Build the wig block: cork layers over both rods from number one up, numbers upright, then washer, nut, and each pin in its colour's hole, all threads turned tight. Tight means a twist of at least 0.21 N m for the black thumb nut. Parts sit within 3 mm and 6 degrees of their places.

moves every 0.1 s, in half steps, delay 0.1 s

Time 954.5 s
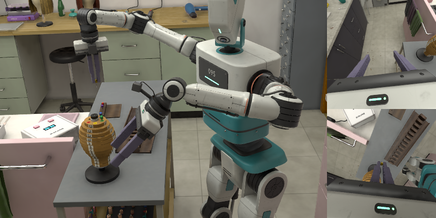C526 R418664656500600501595499530010e460620714 L453665518430571492489501599091e573631513

R511494394498492499500
R509494393498492499500
R509494393499492502500
R509492393499490502500e516492397
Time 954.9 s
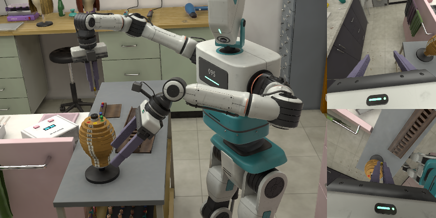C526 R421663633501600500593499536010e459618693 L453664518430571492489501599091e573631513

R510494396499490502500e525496391
R508502404499492502500e528506393
R506514417499494502500
R503534445499496502500
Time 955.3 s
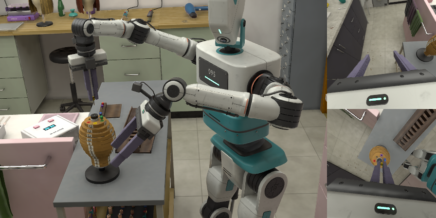C526 R424662610501600500590499543010e464618668 L453665518430571492489501599091e573631513

R501550472
R498548492
R498534499
R500518500
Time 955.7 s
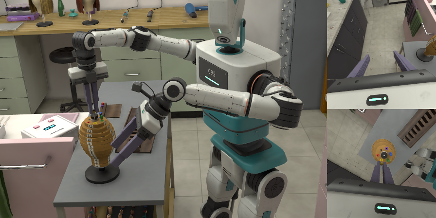C526 R424671602500600500590500544010e464622662 L453665518430571492489501599091e573631513

hold
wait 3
R500500500
R500502500
R500506500
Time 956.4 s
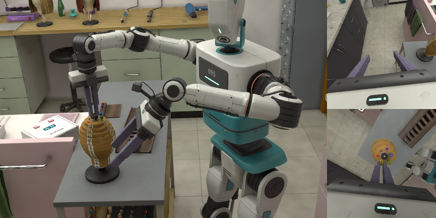C526 R424674602500600500590500544010e463623664 L453665518430571492489501599091e573631513

R500510500
R500512500
R500514500
R500518500
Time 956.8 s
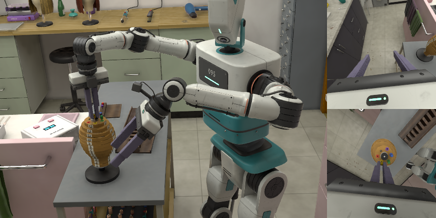C526 R424675602500600500590500544010e462624664 L453664518430571492489501599091e573631513

R500520500
R500520500
R500518500
R500514500
